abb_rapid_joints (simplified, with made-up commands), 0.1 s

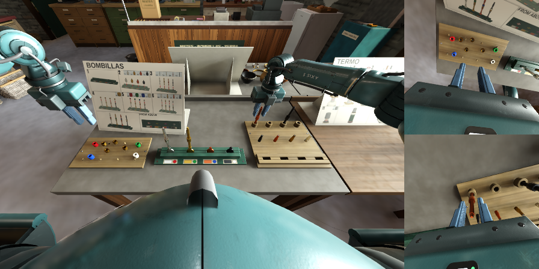R joints 89 37 -98 70 -88 82 -147, 570 -256 91, 0 0 -100, -1 -100 0, 28. L joints 107 73 -101 105 -84 94 -148, 421 377 190, 0 1 -100, 0 -100 -1, 30. Torso joints 369. Base. Head 0 50. Camera 106 0 493, 64 0 -77, 0 -100 0
T_ROB_R: MoveAbsJ [89.5,37.2,-97.9,70.0,-87.6,81.9,-147.0], v10, fine, tool0;
T_ROB_R: g_MoveTo 27.7;
T_ROB_L: MoveAbsJ [107.2,72.7,-100.7,105.3,-83.9,94.3,-147.7], v10, fine, tool0;
T_ROB_L: g_MoveTo 29.8;
Set_torso [369.3];
Set_base [0.0,0.0,0.0];
Set_head [0.1,49.9];

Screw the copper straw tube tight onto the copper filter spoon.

T_ROB_R: MoveAbsJ [87.6,36.8,-98.3,69.4,-88.5,80.0,-147.0], v150, fine, tool0;
Set_base [-0.3,-0.2,0.0];
